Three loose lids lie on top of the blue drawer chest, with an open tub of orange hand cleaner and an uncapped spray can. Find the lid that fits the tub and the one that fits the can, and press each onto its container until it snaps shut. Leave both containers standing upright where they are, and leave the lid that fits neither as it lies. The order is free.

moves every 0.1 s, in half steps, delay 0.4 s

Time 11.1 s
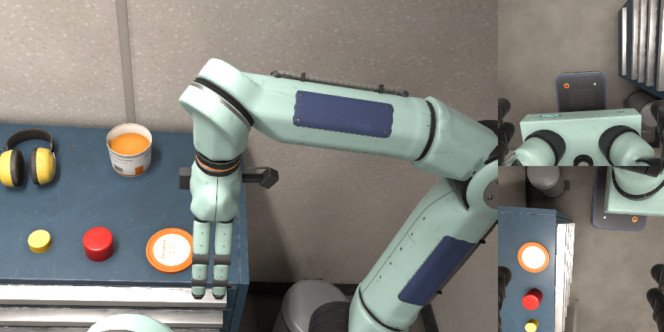C549 R504666359500600500501500400152t500408677i515590678m485590678e592611353 L487660277500600500499500600152t500592677i515409678m485409678e544607211

hold
R496512507500504500500t500504500i500497500m500497500
R490534520500512500500t500507500i500493500m500493500
R483558535500522500500t500510500i500490500m500490500
R477578548500530500500t500510500i500489500m500489500
R476588553500534500500t500509500i500491500m500491500
R475592555499534502500t500503502i500497501m500497501
R475592557501534502500t500495499i500501499m500501499
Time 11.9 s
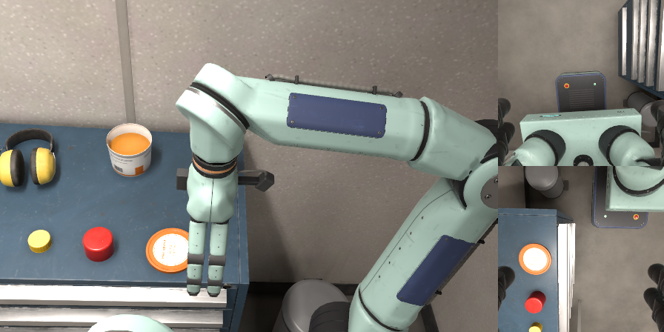C549 R503671361500600500495500400149t500414677i515585679m485585679e591611353 L487660277500600500499500600152t500592677i515409678m485409678e544607211

R475592557501536502500t500497499i500499499m500499499
R473592557501536502500t500502498i500498499m500498499
R473594557501536502500t500504500i500499500m500499500
R475594557501534502500t500513502i500492502m500492502
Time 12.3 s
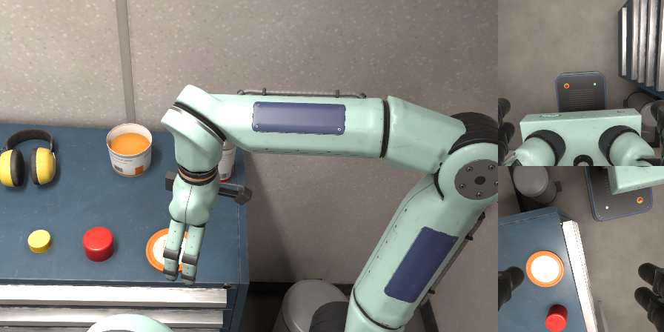C549 R498689373501600499471500404131t500422678i515576679m485576679e585610355 L487660277500600500499500600152t500592677i515409678m485409678e544607211

R475592555501534502500t500502500i500499500m500499500
R476586553501534502500t500503500i500497500m500497500
R477580549501530502500t500496499i500503499m500503499
R482566540501524502500
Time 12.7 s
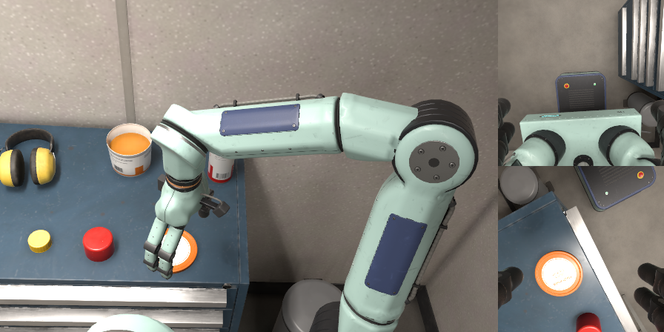C549 R492709384501600499447500415130t500422677i515575678m485575678e573610360 L487660277500600500499500600152t500592677i515409678m485409678e544607211

R485550531501520502500
R490530520501512502500
hold
R499502502
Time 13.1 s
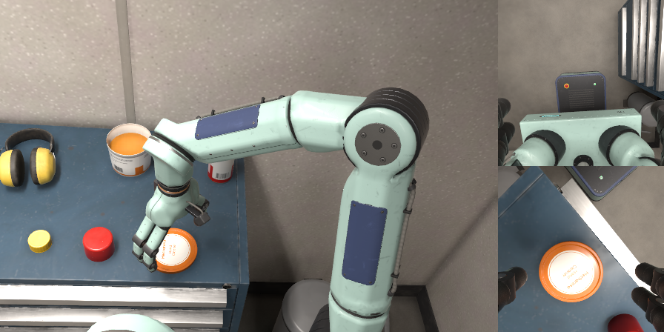C549 R487727395500600499429500429124t500425677i515572678m485572678e560612367 L487660277500600500499500600152t500592677i515409678m485409678e544607211

R500500500500500500500
R500500500
hold
R500504500
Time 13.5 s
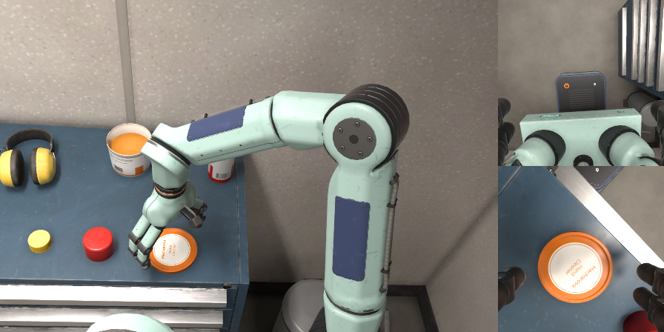C549 R486733399500600499424499435126t500424677i515574678m485574678e554613370 L487660277500600500499500600152t500592677i515409678m485409678e544607211

R500520506
R499538510
R500548508
R499544504
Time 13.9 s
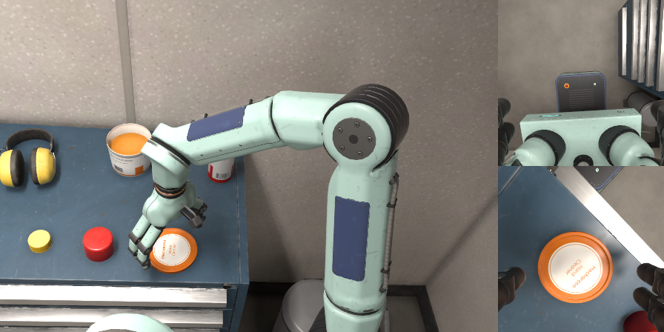C549 R486733399500600499424499435127t500424677i515574678m485574678e554613370 L487660277500600500499500600152t500592677i515409678m485409678e544607211

R500532500
R500522500
hold
hold
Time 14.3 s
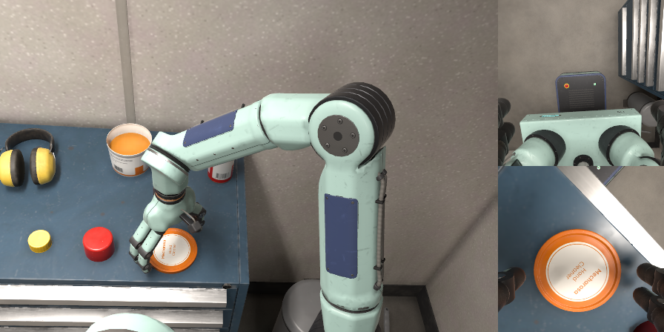C549 R485741400500600499424499435127t500424677i515574678m485574678e550615373 L487660277500600500499500600152t500592677i515409678m485409678e544607211

R500502500
R500506500
R500508500
Ri500501500m500501500
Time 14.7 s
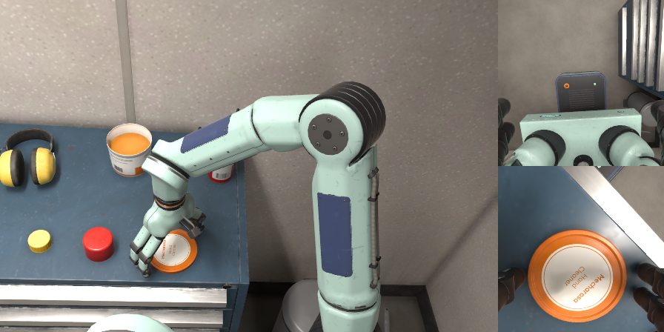C549 R485744400500600499424499435127t500424677i515574678m485574678e547616374 L487660277500600500499500600152t500592677i515409678m485409678e544607211

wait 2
Rt500505500i500496500m500496500
Rt500509500i500493500m500493500
Rt500512500i500489500m500489500
R502508501t500513500i500487500m500487500
Ri500488501m500488501
Rt500509501i500493501m500493501
Rt500497501i500497501m500497501
Rt500501502i500495501m500495501
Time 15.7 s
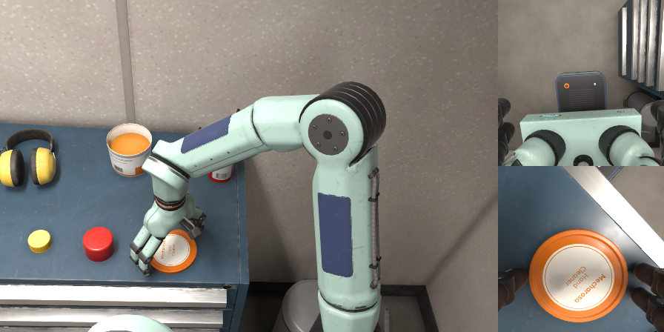C549 R485745400500600500424499435118t500428676i515569677m485569677e547616374 L487660277500600500499500600152t500592677i515409678m485409678e544607211

Rt500504502i500493501m500493501
R502510501t500507502i500493501m500493501
R502502501t500509501i500491501m500491501
R502490501m500491500
R498472506t500509500i500492500
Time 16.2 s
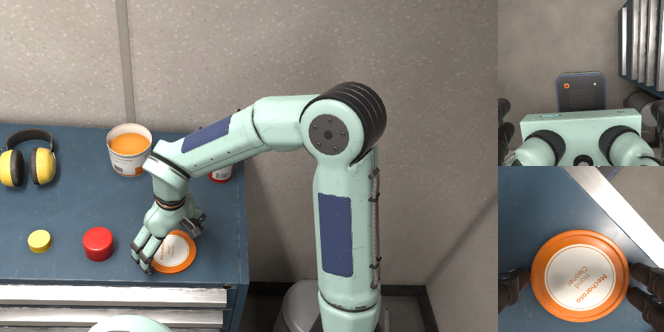C549 R485744400499600499424499435112t500430677i515564678m485564678e547616374 L487660277500600500499500600152t500592677i515409678m485409678e544607211

R496452513
R491440531499500502500
R483434556497500503500
R480434573494500505500
R477438579494500505500
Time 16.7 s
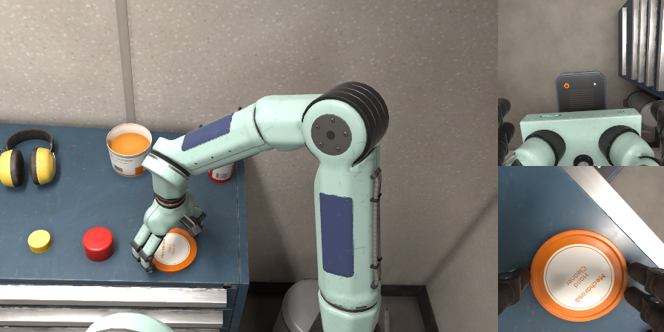C549 R485742401500600499424499435109t500430677i515562678m485562678e549616374 L487660277500600500499500600152t500592677i515409678m485409678e544607211

R475444582496500505500
R473452590496500505500
R473464596496500505500
R473476598496500505500
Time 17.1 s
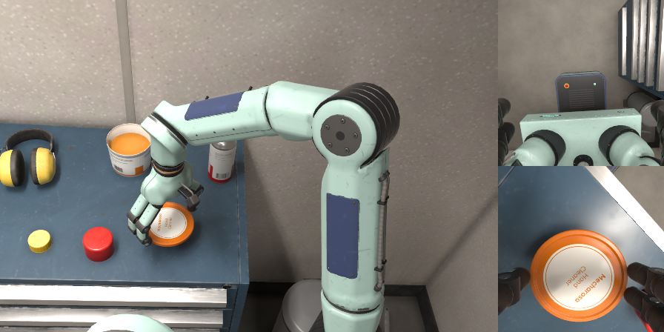C549 R482728411497600497424496435109t500430677i515562678m485562678e551615373 L487660277500600500499500600152t500592677i515409678m485409678e544607211

R472484600496500505500
R470488600496500505500
R471494598496500505500e453560559
R473500592e457566560
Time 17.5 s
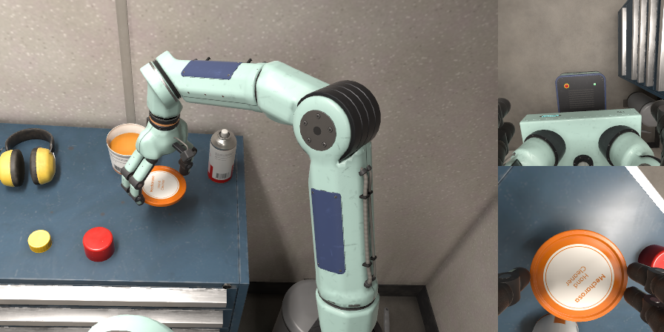C549 R477718430493600494425491435109t500430677i515562678m485562678e545619379 L487660277500600500499500600152t500592677i515409678m485409678e544607211

R476502587499502504500
R478500575498502506500
R480500567
R483502556499500504500
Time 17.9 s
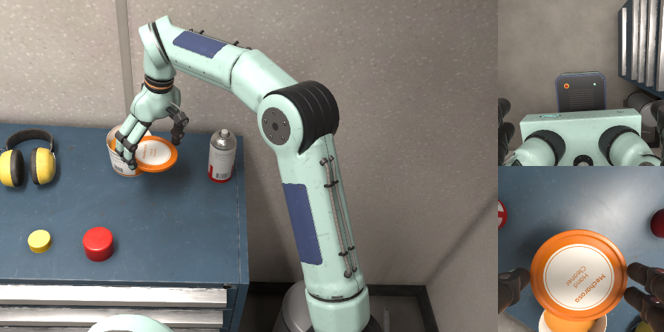C549 R471715450490599490425486435109t500430677i515562678m485562678e534630390 L487660277500600500499500600152t500592677i515409678m485409678e544607211

R486502546
R491502529499500502500
R497500512
hold
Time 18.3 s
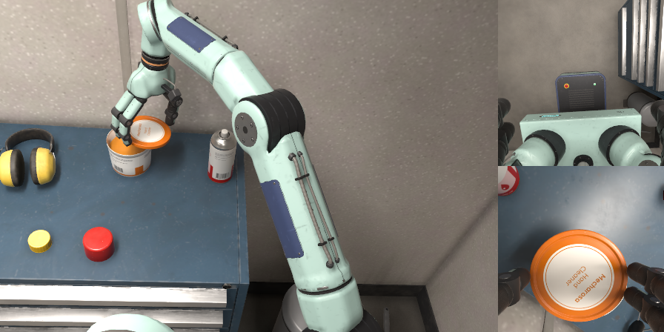C549 R466715467488599489425483436109t500430677i515562678m485562678e525645401 L487660277500600500499500600152t500592677i515409678m485409678e544607211

hold
hold
R484502489
R471504477
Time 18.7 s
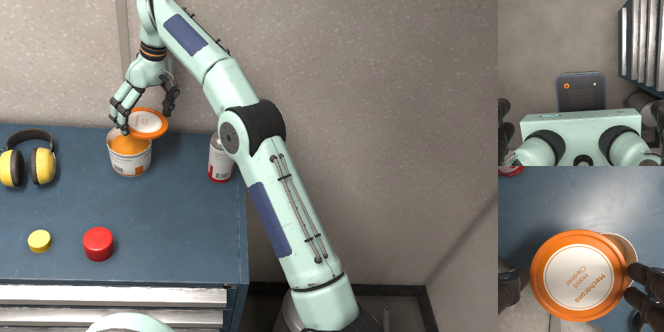C549 R464715473487598488425482436109t500430677i515562678m485562678e521655407 L487660277500600500499500600152t500592677i515409678m485409678e544607211

R467506471
R472510475
R481514486
R492518493
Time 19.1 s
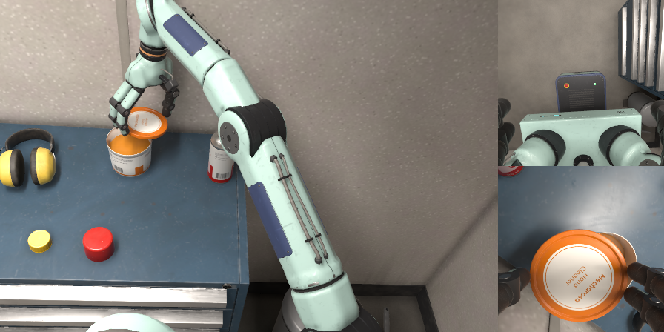C549 R463715473486598488425482436109t500430677i515562678m485562678e521655406 L487660277500600500499500600152t500592677i515409678m485409678e544607211

R497518497
R499514498
R497506497
R493502496
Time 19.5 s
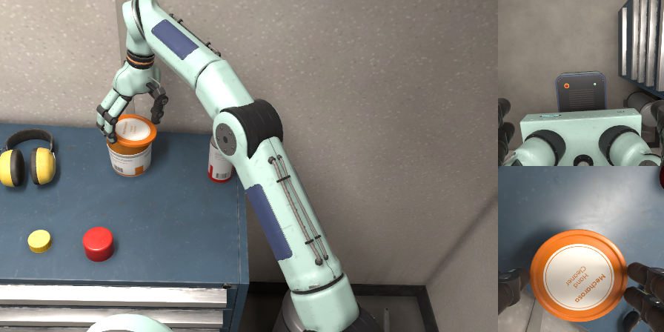C549 R457717468487598488425482436109t500430677i515562678m485562678e519653404 L487660277500600500499500600152t500592677i515409678m485409678e544607211

R492500493
R494500492501500498500
R495502494504500495500
R493504494507500492500
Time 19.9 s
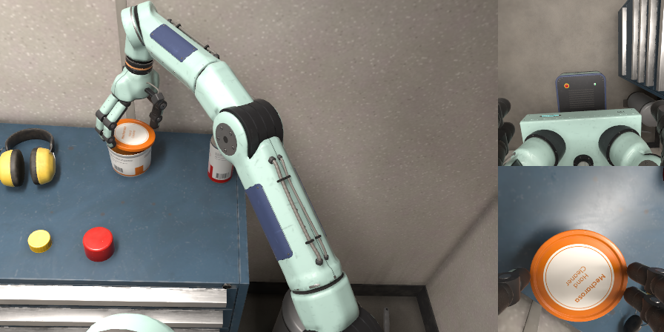C549 R457720467486598488425482436109t500430677i515562678m485562678e519653404 L487660277500600500499500600152t500592677i515409678m485409678e544607211

R493508494510500488500
R493508494510500486500
R495506496512500489500
R495506496510500488500t500507501i500496501m500496501
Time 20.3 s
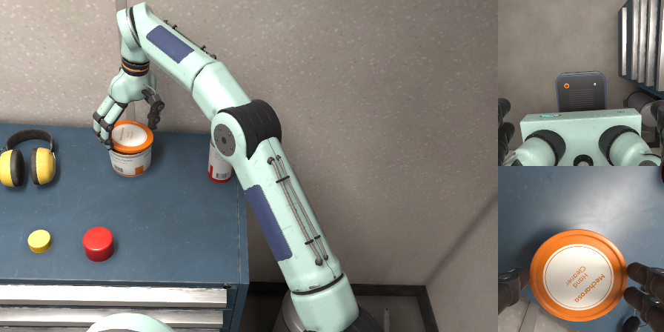C549 R456721466488599489425484436109t500430676i515561678m485562678e518652403 L487660277500600500499500600152t500592677i515409678m485409678e544607211

Rt500502500i500499500m500499500
R498502499503500497500t500499500i500501500m500501500
hold
Rt500499500i500501500m500501500
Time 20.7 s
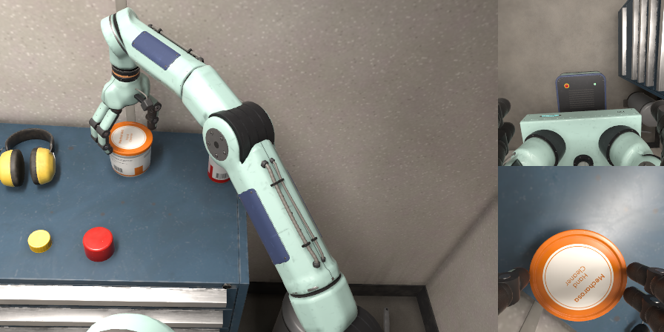C549 R455722466497600496424495435109t500430676i515561678m485562678e514651400 L487660277500600500499500600152t500592677i515409678m485409678e544607211

Ri500501500m500501500
R500500500t500497500i500503500m500503500
Rt500495500i500509500m500509500
Rt500496500
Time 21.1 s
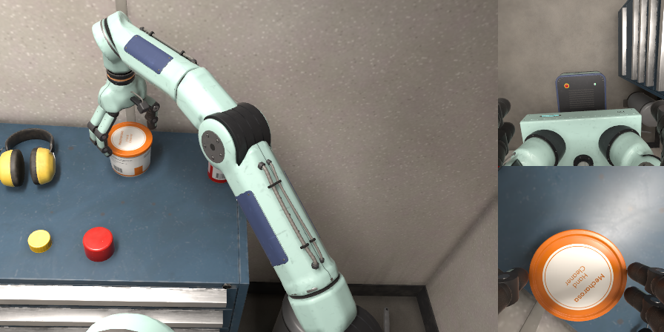C549 R454723465500600499424500435112t500428676i515562678m485563678e513651399 L487660277500600500499500600152t500592677i515409678m485409678e544607211

Rt500499500
Rt500503500
hold
R500496500
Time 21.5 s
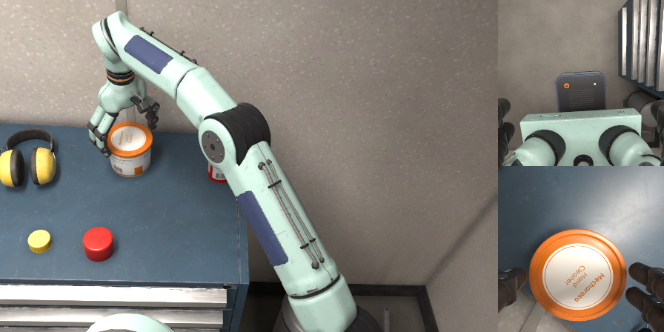C549 R454723465500600499424500435118t500425676i515566678m485566678e513651399 L487660277500600500499500600152t500592677i515409678m485409678e544607211

R500482500
R500472500501500502500
R500476500506500508500
R502488501512500514500
R502496501519500520500t500504500i500497500m500496500
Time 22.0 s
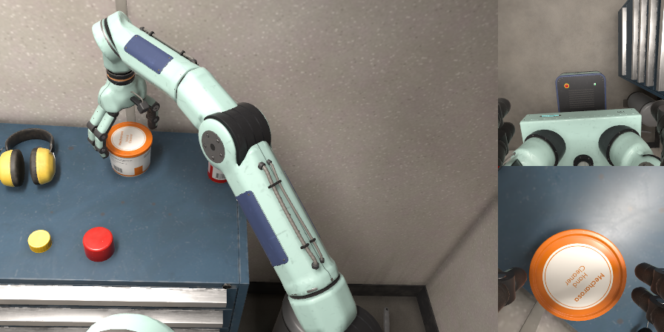C549 R454723465500600499424500435123t500426676i515571678m485572678e513651399 L487660277500600500499500600152t500592677i515409678m485409678e544607211

R501496498522502525500t500508500i500493500m500493500
R501496498521502527500t500511500i500490500m500490500
R502496501521500527500t500510500i500489500m500489500
R502498501520500523500t500507500i500489500m500488500
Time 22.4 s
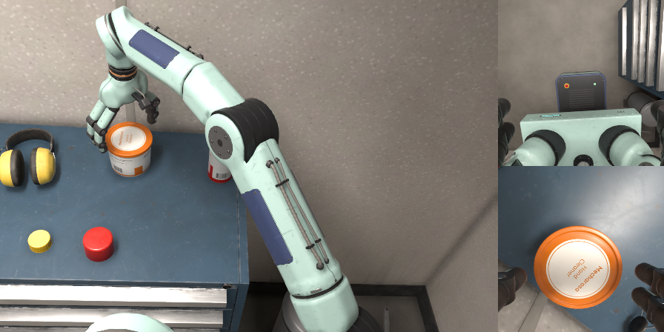C549 R454719466495600504424499435123t500426676i515571678m485572678e517645397 L487660277500600500499500600152t500592677i515409678m485409678e544607211

Rt500505500i500489500m500488500
R499498498505500506500t500505500i500495500m500495500
Rt500506500i500495500m500495500
Rt500508500i500495500m500496500
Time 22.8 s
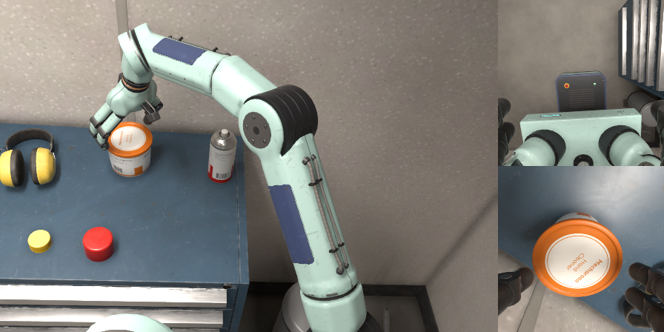C549 R454718466477596519424495435103t500436676i515562678m485562678e530632390 L487660277500600500499500600152t500592677i515409678m485409678e544607211

Rt500498500i500498500m500498500
Rt500502500i500494500m500494500
Rt500502500i500498500m500498500
Rt500502500i500499500m500499500
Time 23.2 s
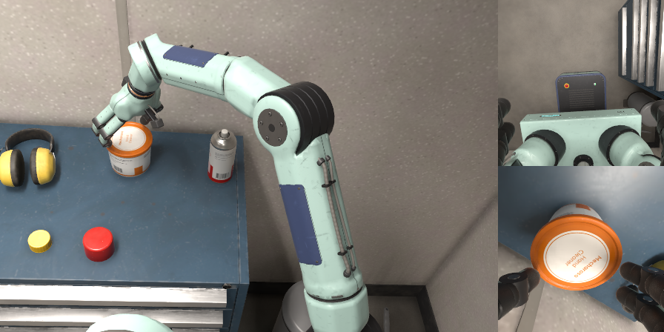C549 R453718466471593524425494435088t500443676i515553678m485553678e533629388 L487660277500600500499500600152t500592677i515409678m485409678e544607211

Rt500505500i500497500m500497500
Rt500502500i500501500m500501500
Rt500502500i500499500m500499500
Rt500501500i500501500m500502500
Rm500501500
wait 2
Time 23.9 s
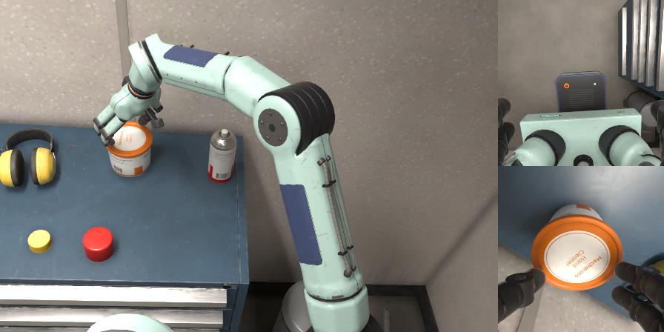C549 R454718466471593524424494435076t500449676i515548678m485548678e533629388 L487660277500600500499500600152t500592677i515409678m485409678e544607211

R502506501
R504514501
R504518501
R499518502
R500518500
R500524500
R500530500
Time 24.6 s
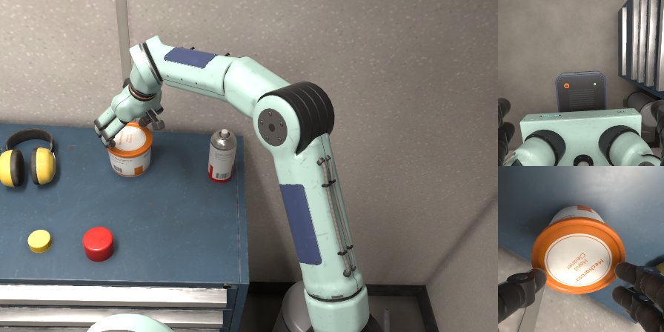C549 R454720466472593524424494435076t500449676i515548678m485548678e533629388 L487660277500600500499500600152t500592677i515409678m485409678e544607211

R500534500t500500501
R498536499i500500501
hold
hold
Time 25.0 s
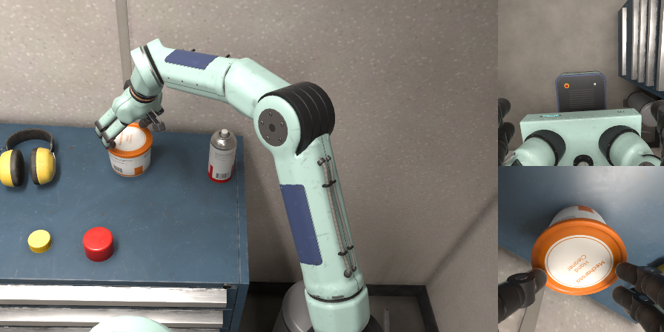C549 R454720466471592525424494435076t500450676i515549677m485548678e533629389 L487660277500600500499500600152t500592677i515409678m485409678e544607211

R498518501i500500502
R498500499496500499500t500498501i500502502m500502500
R498482493496500499500t500496501i500504501m500504500
R497468482498502499500t500496501i500505501
R494470450495504496500t500498500i500502500
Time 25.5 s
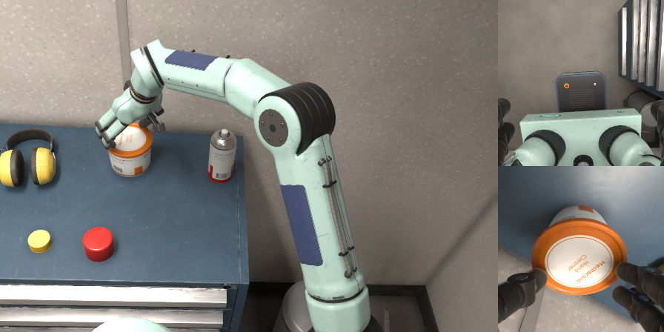C549 R454720466471592526424494435076t500450676i515549677m485548678e533629389 L487660276500600500499500600152t500592677i515409678m485409678e544607211

R489486419490504493500i500500499
R487498404489506488500
R485500402487506488500
R486502400487508488500
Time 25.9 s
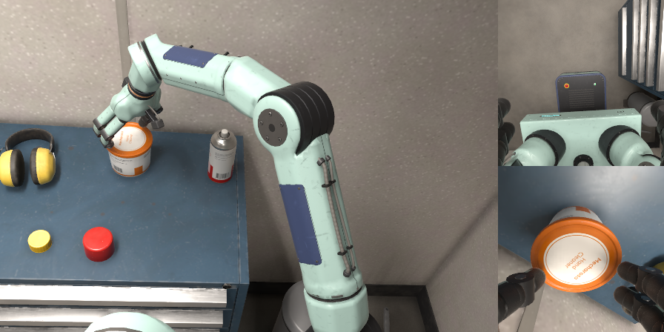C549 R454717465472593524424494435082t500447677i515551679m485551678e534628387 L487660277500600500499500600152t500592677i515409678m485409678e544607211

R486506400487508488500
R486512400488506486500
R488516400488506486500
R487520402487506488500
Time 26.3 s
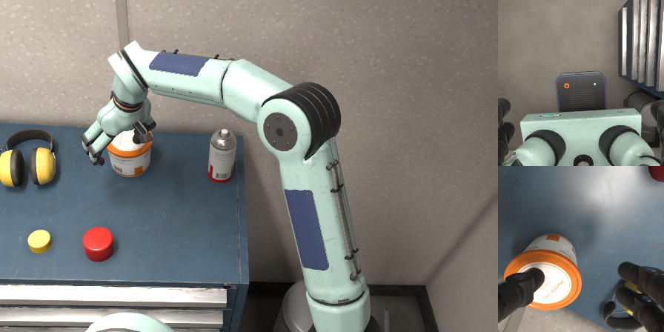C549 R451715446479596518421494439082t500447677i515551678m485552678e534624382 L487660277500600500499500600152t500592677i515409678m485409678e544607211

R487522404487508488500
R488524413489506488500
R489524424491504489500
R491520439492504491500
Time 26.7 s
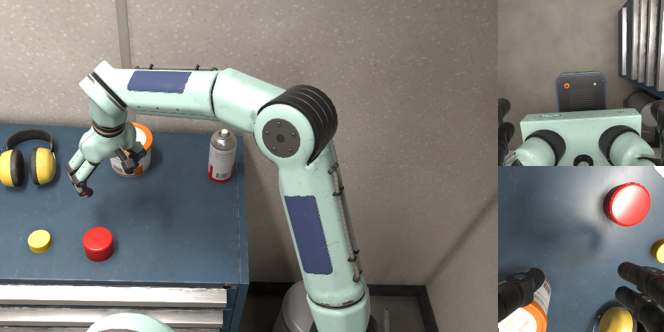C549 R449718425489599510418496443082t500447677i515551678m485552678e532622378 L487660277500600500499500600152t500592677i515409678m485409678e544607211

R493516454493504494500
R497510476
hold
hold
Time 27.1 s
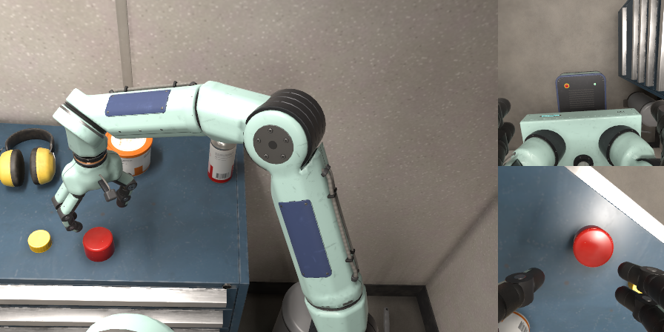C549 R447722406497600503415499447082t500447677i515551678m485552678e527623375 L487660277500600500499500600152t500592677i515409678m485409678e544607211

R500522500
R501546498
R501560498
R500558500t500501499i500498500m500498500
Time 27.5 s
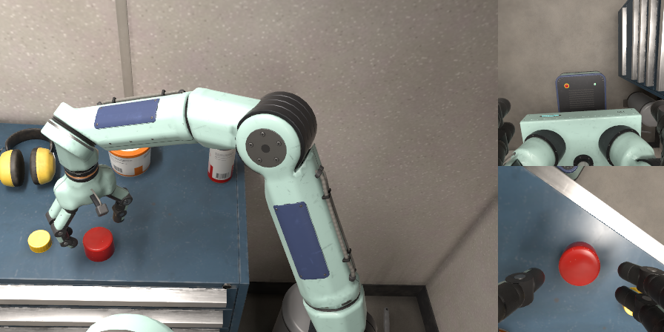C549 R446725400500600500414500449082t500447677i515551678m485552678e525624375 L487660277500600500499500600152t500592677i515409678m485409678e544607211

R500550500i500499500m500499500
R500538500t500506499i500495500m500495500
R500520500t500502500i500499500m500498500
R500506500500500500500t500505500i500496500m500496500
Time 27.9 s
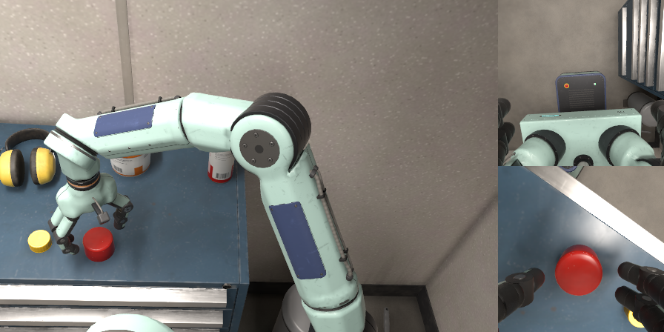C549 R446732400500600500414500449082t500447677i515551678m485552678e523625376 L487660277500600500499500600152t500592677i515409678m485409678e544607211

Rt500499500i500501500m500501500
Rt500501500i500498500m500498500
Rt500504500i500495500m500495500
Rt500508500i500492500m500492500
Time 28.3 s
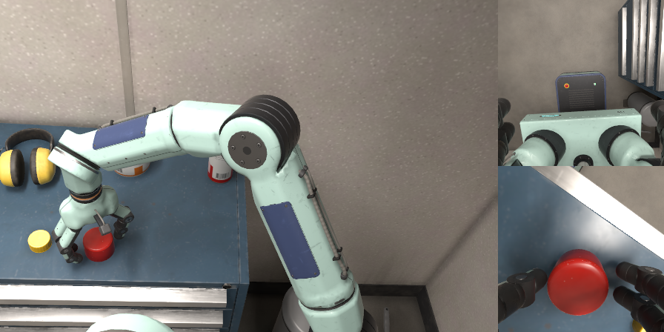C549 R446741400500600500414500449076t500450676i515549678m485549678e520628377 L487660277500600500499500600152t500592677i515409678m485409678e544607211

Rt500511500i500489500m500489500
Rt500512500i500489500m500488500
Rt500501500i500499500m500499500
Rt500505499i500497499m500497499
Rt500510497i500493498m500493498
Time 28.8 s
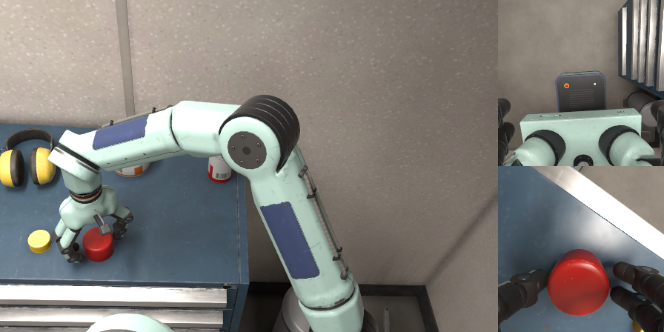C549 R446741400500600500414500449067t500454676i515544678m485544678e520628377 L487660277500600500499500600152t500592677i515409678m485409678e544607211

Rt500513497i500491498m500490498
hold
Rt500514497i500489498m500489498
Rm500488498
hold
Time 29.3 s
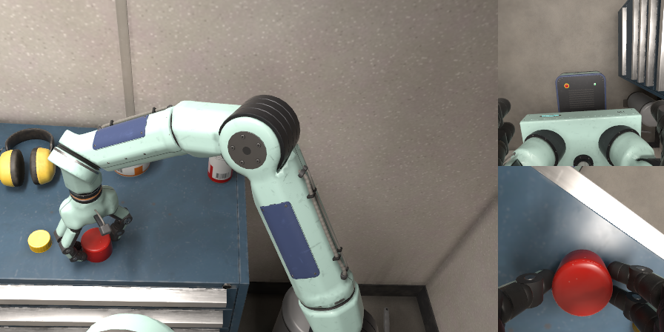C549 R446741400500600500414500449057t500460676i515539678m485539678e520628377 L487660277500600500499500600152t500592677i515409678m485409678e544607211

hold
R504476501
R510452507
R527436523
R544434540
R555436552
R563440556
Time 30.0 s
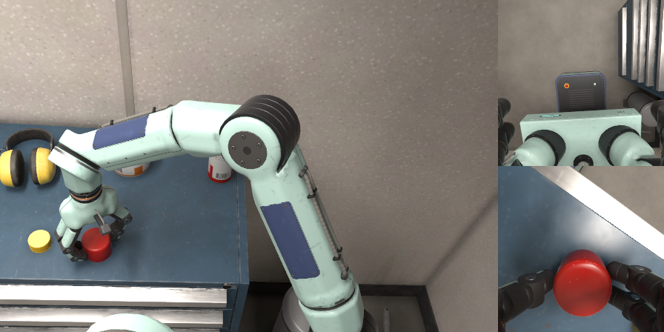C549 R446739400500600500414500449054t500461676i515537678m485538678e520627377 L487660277500600500499500600152t500592677i515409678m485409678e544607211

R564442557
R564442559
R564444559
R564446559
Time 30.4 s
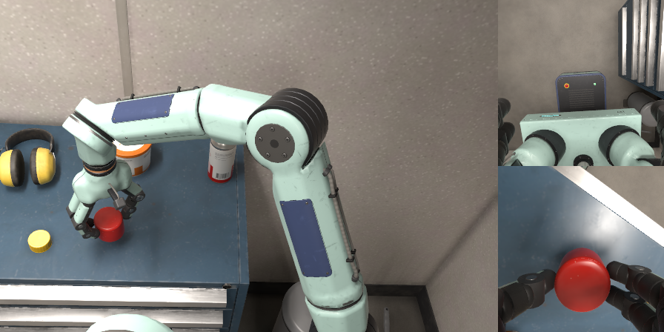C549 R454726408500600500414500449053t500462676i515537677m485537678e530622376 L487660277500600500499500600152t500592677i515409678m485409678e544607211

R566448559
R567454562
R570460565
R572464565
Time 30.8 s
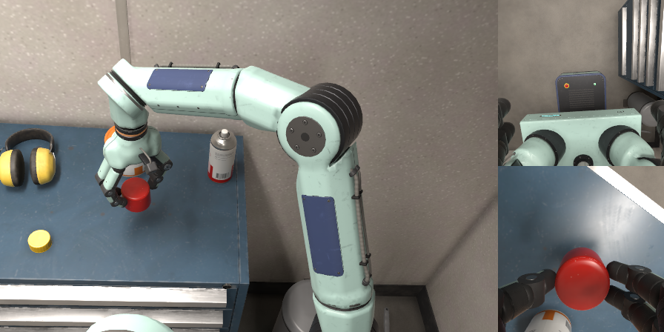C549 R468714420499600500414500449053t500462676i515537677m485537678e541618375 L487660277500600500499500600152t500592677i515409678m485409678e544607211

R572468565
R574474566
R574482568
R572488565
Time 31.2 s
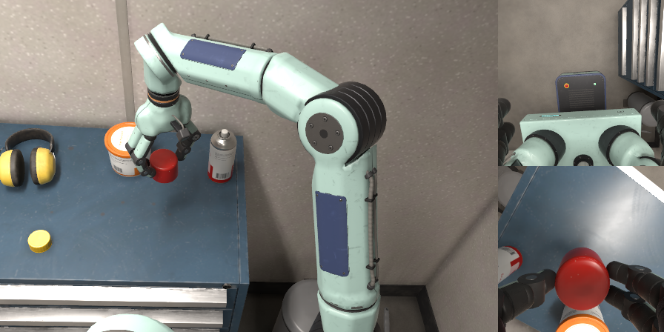C549 R482704433500600500414500449053t500462676i515537677m485537678e548617375 L487660277500600500499500600152t500592677i515409678m485409678e544607211

R567494562
R559496553
R546498543
R535500531
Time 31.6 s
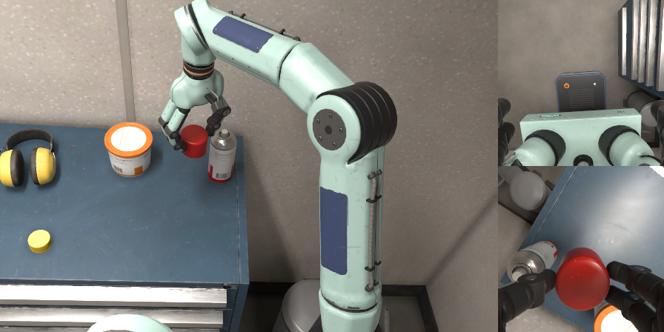C549 R498698447500600500414500449053t500462676i515537677m485537678e551617376 L487660277500600500499500600152t500592677i515409678m485409678e544607211

R518500516
R507500504
hold
hold
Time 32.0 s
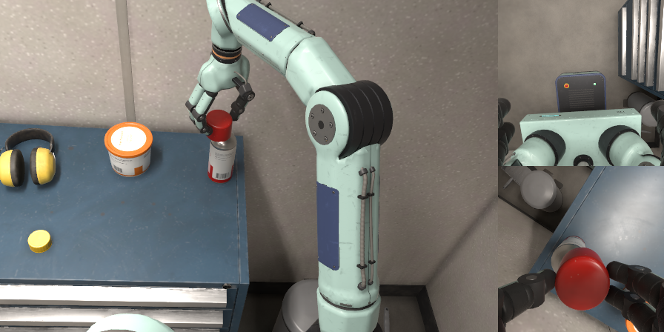C549 R510697458500600500414500449053t500462676i515537677m485537678e550619379 L487660277500600500499500600152t500592677i515409678m485409678e544607211

hold
R502520501501500502500t500521495i500484497m500485497
R506540502501500504500t500524494i500482496m500482496
R506540500i500481496
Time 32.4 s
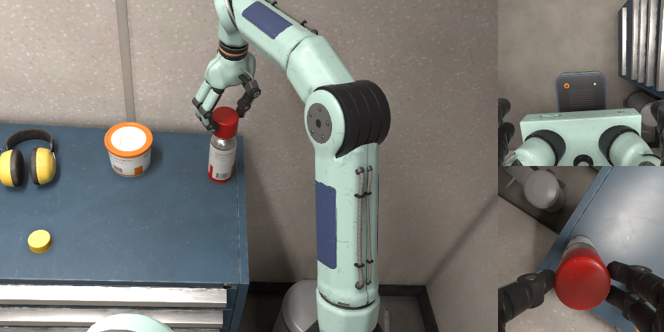C549 R513697460500600500414500449055t500461676i515538678m485538678e550619380 L487660277500600500499500600152t500592677i515409678m485409678e544607211

R502530501
R500520500
R500518500
R500516500
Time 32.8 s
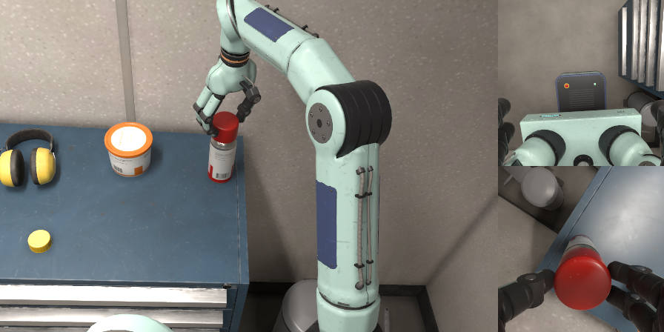C549 R513702460498600500414499449055t500461676i515538678m485538678e551619380 L487660277500600500499500600152t500592677i515409678m485409678e544607211

R500518500
R500524500
R500526500
R502528501
